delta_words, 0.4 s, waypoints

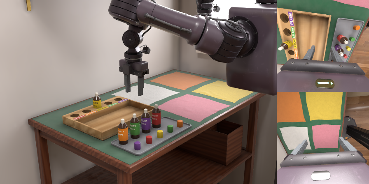R 281 336 1608, 0 100 0, 75 0 -66, 110. L -28 461 1347, -1 100 0, 75 1 -66, 54. Base. Camera 598, -1 33 95, 100 3 0

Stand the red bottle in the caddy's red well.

R down 1 away 1 tipaway 0 L right 72 down 7 near 43 tipright 1 B500500500
